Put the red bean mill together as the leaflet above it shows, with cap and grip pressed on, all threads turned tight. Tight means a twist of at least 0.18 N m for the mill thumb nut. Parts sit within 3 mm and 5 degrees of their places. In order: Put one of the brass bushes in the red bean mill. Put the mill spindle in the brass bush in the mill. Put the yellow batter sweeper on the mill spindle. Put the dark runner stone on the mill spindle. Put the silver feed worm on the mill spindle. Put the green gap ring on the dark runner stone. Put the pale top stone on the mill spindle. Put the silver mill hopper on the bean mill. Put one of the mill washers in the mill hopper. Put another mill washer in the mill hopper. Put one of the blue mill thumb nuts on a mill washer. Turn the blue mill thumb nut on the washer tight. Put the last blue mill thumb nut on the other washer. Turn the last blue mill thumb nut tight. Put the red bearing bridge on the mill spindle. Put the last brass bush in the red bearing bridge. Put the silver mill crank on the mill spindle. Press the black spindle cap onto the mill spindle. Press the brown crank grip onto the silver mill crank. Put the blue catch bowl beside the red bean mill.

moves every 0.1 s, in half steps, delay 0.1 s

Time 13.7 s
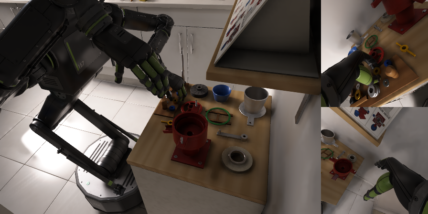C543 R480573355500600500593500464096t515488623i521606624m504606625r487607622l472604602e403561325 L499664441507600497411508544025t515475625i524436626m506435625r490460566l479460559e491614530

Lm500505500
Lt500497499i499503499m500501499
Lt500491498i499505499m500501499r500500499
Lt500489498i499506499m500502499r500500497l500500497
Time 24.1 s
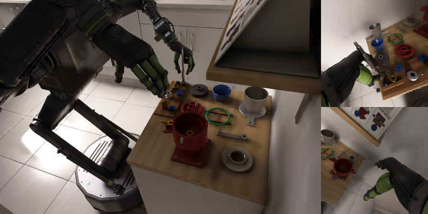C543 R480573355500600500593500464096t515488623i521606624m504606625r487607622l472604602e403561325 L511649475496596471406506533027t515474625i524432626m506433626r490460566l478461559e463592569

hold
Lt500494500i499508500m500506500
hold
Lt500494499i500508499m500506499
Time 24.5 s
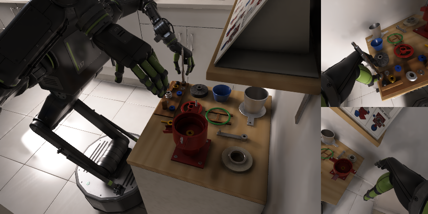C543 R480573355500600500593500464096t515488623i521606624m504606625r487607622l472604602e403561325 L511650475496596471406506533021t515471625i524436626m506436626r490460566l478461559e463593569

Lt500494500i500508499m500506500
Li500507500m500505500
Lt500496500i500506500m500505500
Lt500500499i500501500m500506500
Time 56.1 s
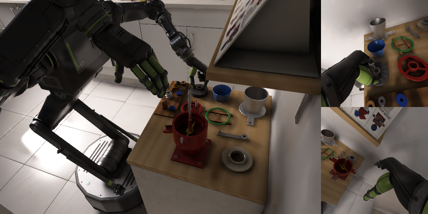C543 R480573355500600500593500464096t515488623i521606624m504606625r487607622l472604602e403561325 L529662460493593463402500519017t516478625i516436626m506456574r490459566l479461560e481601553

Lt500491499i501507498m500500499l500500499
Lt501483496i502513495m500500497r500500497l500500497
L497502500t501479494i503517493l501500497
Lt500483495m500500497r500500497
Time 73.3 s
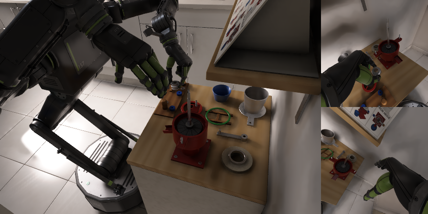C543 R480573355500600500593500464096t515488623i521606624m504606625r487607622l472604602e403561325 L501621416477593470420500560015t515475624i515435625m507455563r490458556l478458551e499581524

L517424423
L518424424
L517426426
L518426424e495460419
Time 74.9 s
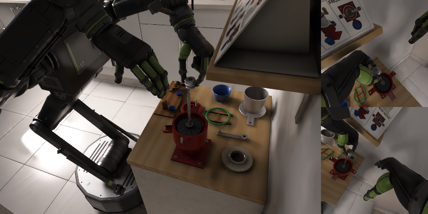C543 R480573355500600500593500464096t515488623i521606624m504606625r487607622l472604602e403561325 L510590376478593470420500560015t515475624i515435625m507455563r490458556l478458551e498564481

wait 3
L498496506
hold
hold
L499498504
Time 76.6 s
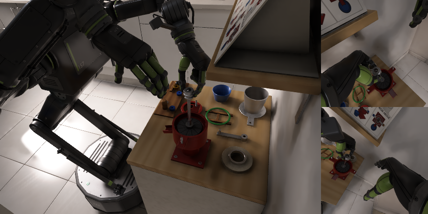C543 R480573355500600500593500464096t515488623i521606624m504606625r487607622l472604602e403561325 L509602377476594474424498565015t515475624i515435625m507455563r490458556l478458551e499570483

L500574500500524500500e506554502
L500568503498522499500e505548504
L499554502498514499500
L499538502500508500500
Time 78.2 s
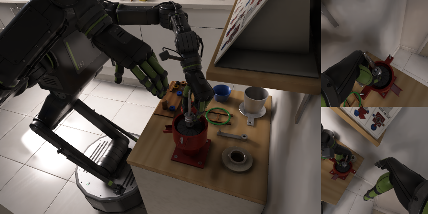C543 R480573355500600500593500464096t515488623i521606624m504606625r487607622l472604602e402561325 L510625377470593480441498581015t516475625i515435625m507455563r490458556l478458551e501585483

L493496502498486499500
L494496501498486499500e502488501
L497498500500494500500
hold
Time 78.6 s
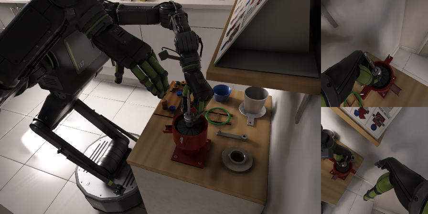C543 R480573355500600500593500464096t515488623i521606624m504606625r487607622l472604602e402561325 L509624377471594479440499580015t515475624i515435625m507455563r490458556l478458551e501584483

L500496503
hold
hold
L499498504
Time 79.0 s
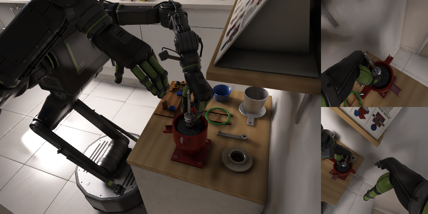C543 R480573355500600500593500464096t515488623i521606624m504606625r487607622l472604602e403561325 L509624377471594480439498579015t515475624i515435625m507455563r490458556l478458551e501584483

hold
hold
L499510502
L499520502
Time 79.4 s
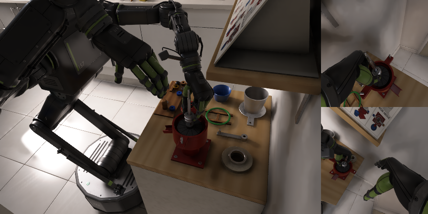C543 R480573355500600500593500464096t515488623i521606624m504606625r487607622l472604602e403561325 L509625377471594480439498579015t515475624i515435625m507455563r490458556l478458551e501584483

L498524503
L498520503t501490498i501508498r500499500
L498512503t500497499i500503499r500499500
Lt500501500i500499500r500501500
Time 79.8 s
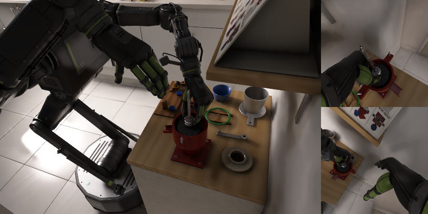C543 R480573355500600500593500464096t515488623i521606624m504606625r487607622l472604602e403561325 L509629377471593480439498579015t515475624i515435626m507455563r490458556l478458551e501587483

Lt500503500i500497500r500501500
Lt500505500i500495500
Lt499506500i500492500m500501505r500501504l501501504
Lt499502500i500495500m500501506l500501503
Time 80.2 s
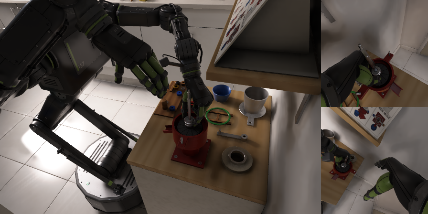C543 R480573355500600500593500464096t515488623i521606624m504606625r487607622l472604602e403561325 L509630377471594480439498579020t516478624i515432626m507455563r490458556l478458551e501587483

Lm500500506r500501507l501502506
Lt500499500m499500506l500501503
L500496503m499501505r500500504l500500503
L500494503r500500502l500500502
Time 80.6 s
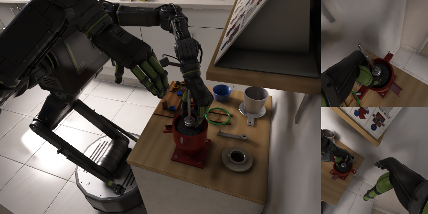C543 R480573355500600500593500464096t515488623i521606624m504606625r487607622l472604602e403561325 L509630377471594480439498579024t515480624i515427626m507456570r490460563l478461557e501587483

Lm500500502r500500502l501501502
Ll501500501
Ll501500501
hold
L499494502
L499480502
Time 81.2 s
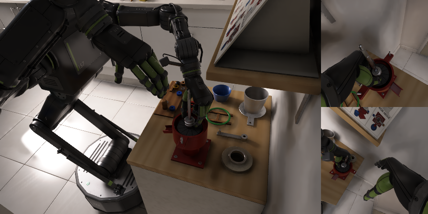C543 R480573355500600500593500464096t515488623i521606624m504606625r487607622l472604602e403561325 L509630377471594480439498579024t515480624i515426626m506456574r490460566l479461559e501587483

L500466503
L505466506500502500500
L510474507499504502500
L508484506
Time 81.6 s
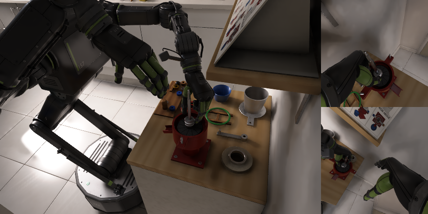C543 R480573355500600500593500464096t515488623i521606624m504606625r487607622l472604602e403561325 L510625377471594480439498580024t515480624i515426626m506456574r490460566l479461559e501585483

hold
hold
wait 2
Lt500506500i500495500
Lt500517500i500483500
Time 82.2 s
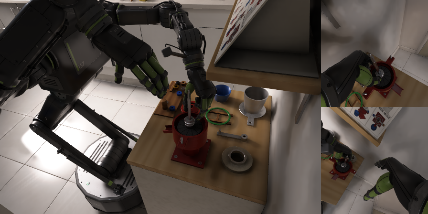C543 R480573355500600500593500464096t515488623i521606624m504606625r487607622l472604602e403561325 L511623378470593480440498580024t515480624i515426626m506456574r490460566l479461559e501584484

Lt500528499i500472499
Lt500526498i500475498
hold
hold
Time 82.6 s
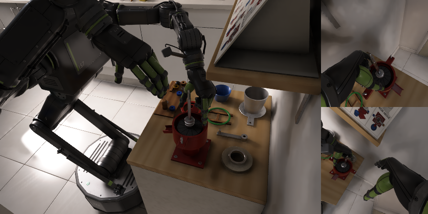C543 R480573355500600500593500464096t515488623i521606624m504606625r487607622l472604602e403561325 L511623378470593480440498580067t515509624i515397624m506456574r490460566l479461559e501584484

hold
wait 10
L502498507
L516506526500504500500e503502522
L532518551500508500500
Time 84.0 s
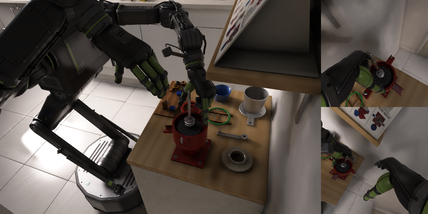C543 R480573355500600500593500464096t515488623i521606624m504606625r487607622l472604602e403561325 L512623378470593480441498581072t515512623i515395624m506456574r490460566l479461559e501585484

L547532571498512499500
L553544581497516500500
L555558580499516502500
L554568572500516500500
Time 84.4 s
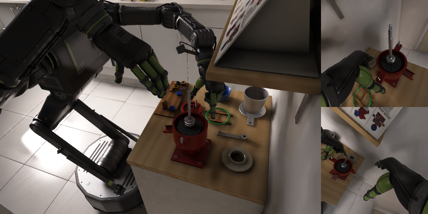C543 R480573355500600500593500464096t515488623i521606624m504606625r487607622l472604602e403561325 L522631393468593482449499586072t515512623i515395624m506456574r490460566l479461559e502590495

L553576566500516500500
L554578562500516500500
L552578561500518500500
L549574558499516502500
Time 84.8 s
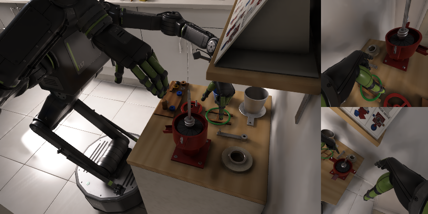C543 R480573355500600500593500464096t515488623i521606624m504606625r487607622l472604602e402561325 L534648407466593486459499591072t515512623i515395624m506456574r490460566l479461559e501601500

L539560548498514499500
L528542536498510499500
L516520519
L506508509501502498500
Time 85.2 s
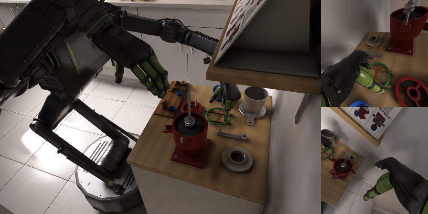C543 R480573355500600500593500464096t515488623i521606624m504606625r487607622l472604602e402561325 L542659416464592487467500595072t515512623i515395624m506456574r490460566l479461559e499608497

hold
hold
hold
hold
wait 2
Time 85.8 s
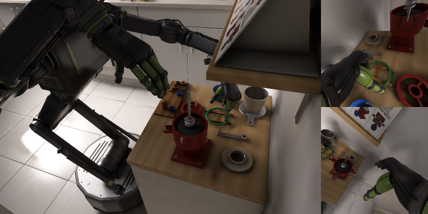C543 R480573355500600500593500464096t515488623i521606624m504606625r487607622l472604602e402561325 L542660416464593488468500595072t515512623i515395624m506456574r490460566l479461559e499608496

hold
L497498500
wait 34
L498512499
L500528497499500502500
L497534498
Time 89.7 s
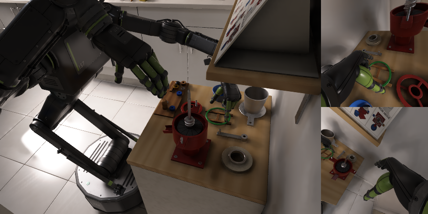C543 R480573355500600500593500464096t515488623i521606624m504606625r487607622l472604602e402561325 L542661416464593488468500595072t515512623i515395624m506456574r490460566l479461559e499608495

L497526500e498504486
L499514502e499500492
hold
hold
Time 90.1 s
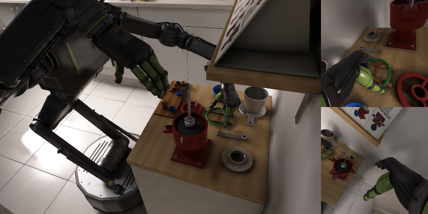C543 R480573355500600500593500464096t515488623i521606624m504606625r487607622l472604602e402561325 L542667415464592488468500595072t515512623i515395624m506456574r490460566l479461559e498610492

Lt500489502i500504502
hold
Lt500495501i500501500
Lt500494501i500507502m500500499r500500499l500500499
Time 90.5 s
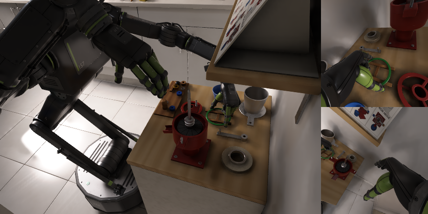C543 R480573355500600500593500464096t515488623i521606624m504606625r487607622l472604602e402561325 L542667415464592488468500595067t515507624i515394624m506456574r490460566l479461559e498610492

Lt500494502i500509503m500500497r500500497l500500497
Lt500490502i500512504
Li500510503m500500497r500500497l500500497
Lt500489501m500500497r500500497
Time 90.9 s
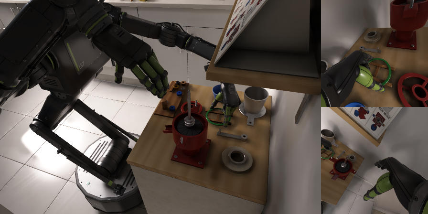C543 R480573355500600500593500464096t515488623i521606624m504606625r487607622l472604602e402561325 L542667415464592488468500595067t515508624i515396624m506456571r490460563l479461557e498610492

hold
Lm500500497r500499498l500499498
hold
L497484500
L497456500500496500500
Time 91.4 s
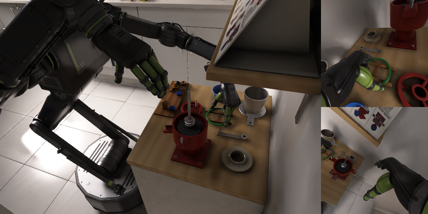C543 R480573355500600500593500464096t515488623i521606624m504606625r487607622l472604602e402561325 L542667415464592487468500595066t515507624i515395624m506456567r490459560l478460554e498610492

L492424497500492500500
L483402490500486500500
L474394481500484500500e512448541
L469392475500482500500
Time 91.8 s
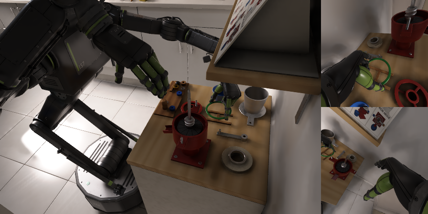C543 R480573355500600500593500464096t515488623i521606624m504606625r487607622l472604602e402561325 L541653414465592486462500593066t515507624i515395624m506456567r490459560l478460554e500605499

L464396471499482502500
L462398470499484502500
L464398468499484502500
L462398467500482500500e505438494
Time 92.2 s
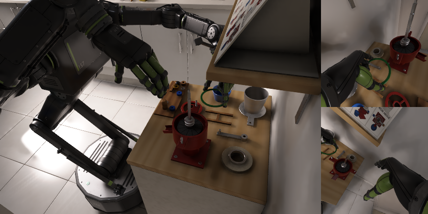C543 R480573355500600500593500464096t515488623i521606624m504606625r487607622l472604602e402561325 L534631408467592481451500587066t515507624i515395624m506456567r490459560l478460554e502593505

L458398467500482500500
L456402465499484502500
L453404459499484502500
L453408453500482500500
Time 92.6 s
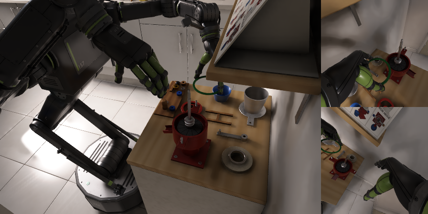C543 R480573355500600500593500464096t515488623i521606624m504606625r487607622l472604602e402561325 L526610400469592477440500580066t515507624i515395624m506456567r490459560l478460554e502581503

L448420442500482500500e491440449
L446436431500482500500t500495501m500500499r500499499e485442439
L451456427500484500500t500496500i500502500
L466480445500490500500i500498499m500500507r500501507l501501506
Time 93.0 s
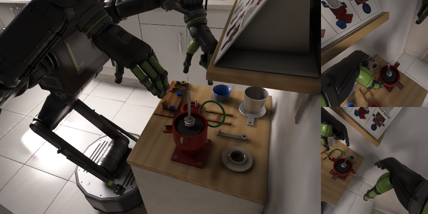C543 R480573355500600500593500464096t515488623i521606624m504606625r487607622l472604602e403561325 L515594387473593474430500572052t515497625i515405627m506456567r490458559l478460554e500568492

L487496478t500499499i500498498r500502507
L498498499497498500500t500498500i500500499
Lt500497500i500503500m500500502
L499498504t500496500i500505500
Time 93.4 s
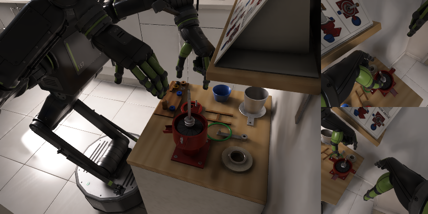C543 R480573355500600500593500464096t515488623i521606624m504606625r487607622l472604602e403561325 L511592380474592472427499568049t515494625i515405625m506456573r490460566l479461559e499565486

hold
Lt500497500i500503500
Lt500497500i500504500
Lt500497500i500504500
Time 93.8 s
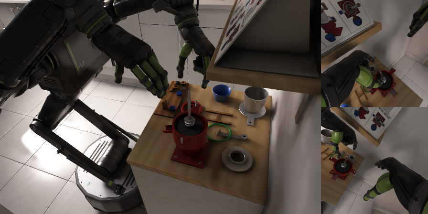C543 R480573355500600500593500464096t515488623i521606624m504606625r487607622l472604602e403561325 L511592380474592472427500568042t515490625i515410626m506456574r490460566l479461559e499565486

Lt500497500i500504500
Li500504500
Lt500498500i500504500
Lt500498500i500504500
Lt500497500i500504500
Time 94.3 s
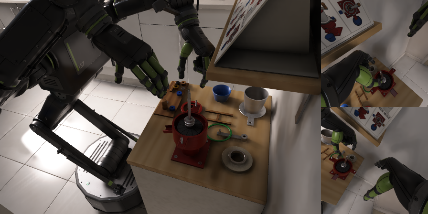C543 R480573355500600500593500464096t515488623i521606624m504606625r487607622l472604602e403561325 L511592380474592472427500568035t515487625i515416626m506456574r490460566l479461559e499565486

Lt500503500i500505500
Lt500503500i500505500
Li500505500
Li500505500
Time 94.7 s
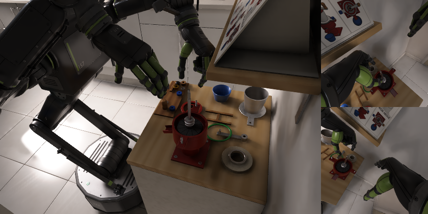C543 R480573355500600500593500464096t515488623i521606624m504606625r487607622l472604602e403561325 L511592380474592472427500568033t515487625i515422626m506456574r490460566l479461559e499565486

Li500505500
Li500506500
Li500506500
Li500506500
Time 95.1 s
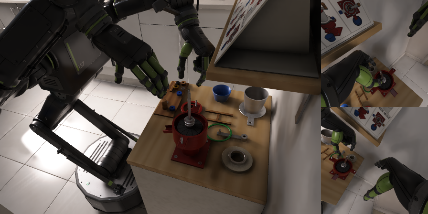C543 R480573355500600500593500464096t515488623i521606624m504606625r487607622l472604602e403561325 L511592380474592472427500568031t515488625i515428626m506457574r490460566l479461559e499565486

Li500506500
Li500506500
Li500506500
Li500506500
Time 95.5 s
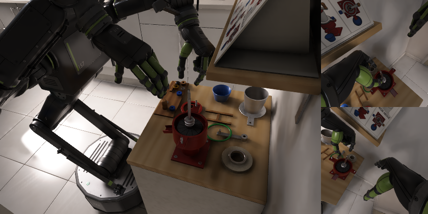C543 R480573355500600500593500464096t515488623i521606624m504606625r487607622l472604602e403561325 L511592380474592472427500568027t515488625i516435626m506457574r490460566l479461559e499565486

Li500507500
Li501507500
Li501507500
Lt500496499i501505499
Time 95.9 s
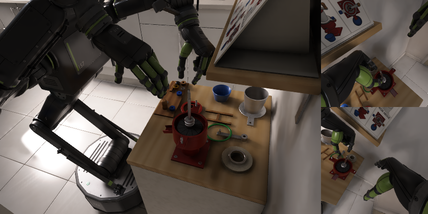C543 R480573355500600500593500464096t515488623i521606624m504606625r487607622l472604602e403561325 L511592380474592472427500568023t515488625i516443626m506457574r490460566l479461559e499565486

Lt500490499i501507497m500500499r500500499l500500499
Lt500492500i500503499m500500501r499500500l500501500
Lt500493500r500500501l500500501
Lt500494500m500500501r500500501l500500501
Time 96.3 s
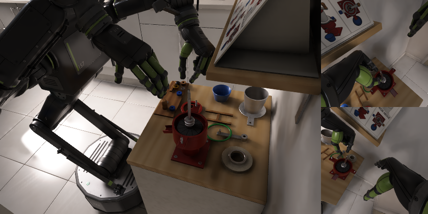C543 R480573355500600500593500464096t515488623i521606624m504606625r487607622l472604602e403561325 L511592380474592472427500568012t515481624i517451624m506457574r490460566l479461559e499565486

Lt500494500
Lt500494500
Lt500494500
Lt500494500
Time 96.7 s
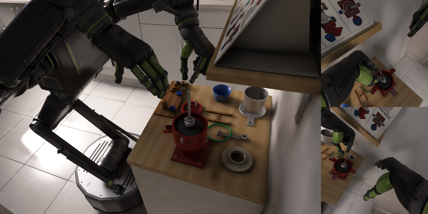C543 R480573355500600500593500464096t515488623i521606624m504606625r487607622l472604602e403561325 L511592380474592472427500568006t515474624i517450625m506457575r490460567l479461560e499565486

Lt500503500i499487501
Lt500517500i498470500
Lt500527500i499462500
Lt500532500i498460498
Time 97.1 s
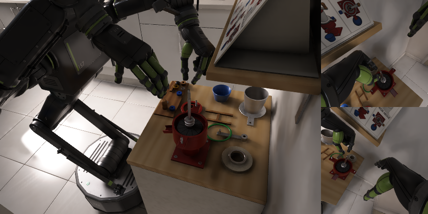C543 R480573355500600500593500464096t515488623i521606624m504606625r487607622l472604602e403561325 L511592380474592472427500568014t515475624i516437626m506457575r490460567l479461560e499565486

Lt500525499i500472498
hold
Lt500507498i501495499
Lt500504499
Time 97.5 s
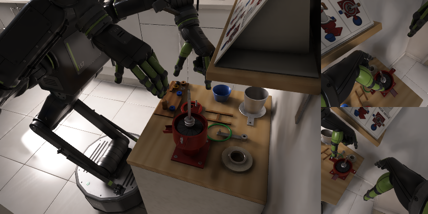C543 R480573355500600500593500464096t515488623i521606624m504606625r487607622l472604602e403561325 L511592380474592472427500568068t515508624i515395624m506457575r490460567l479461560e499565486

hold
hold
L509518511500502500500
L520542520
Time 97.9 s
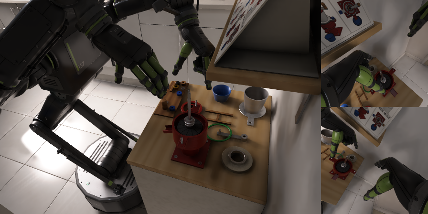C543 R480573355500600500593500464096t515488623i521606624m504606625r487607622l472604602e403561325 L511592380474592472427500568072t515513623i515394624m506457575r490460567l479461560e499565486

L532566528500504500500
L535578533500506500500
L540584537500506500500
L540584537500508500500e508550526
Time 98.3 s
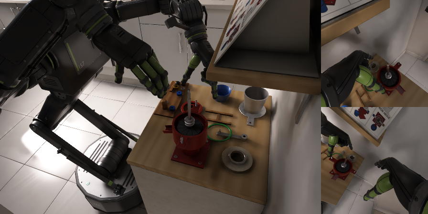C543 R480573355500600500593500464096t515488623i521606624m504606625r487607622l472604602e403561325 L518607386473592473429499571072t515513623i515394624m506457575r490460567l479461560e501574491

L538584533501508498500e505546521
L538586530501506498500e501548518
L537590527500504500500e499554514
L536588522500504500500e498552503
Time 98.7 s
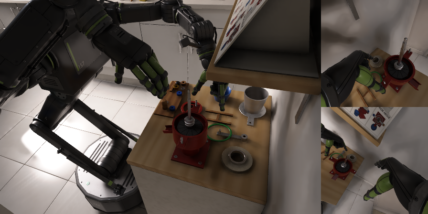C543 R480573355500600500593500464096t515488623i521606624m504606625r487607622l472604602e402561325 L527626392472593475433499574072t515513623i515394624m506457575r490460567l479461560e502584496

L532590514500506500500e494552495
L530592510500506497500
L528594506501504498500
L526588502501504498500
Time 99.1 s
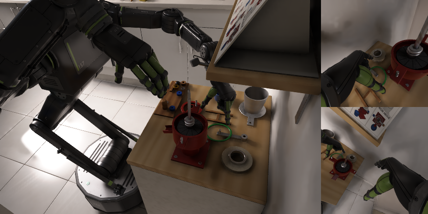C543 R480573355500600500593500464096t515488623i521606624m504606625r487607622l472604602e402561325 L534646394471593476436499577072t515513623i515394624m506457575r490460567l479461560e501596495

L522570501
L513550502
L506524502498500499500
L502508501
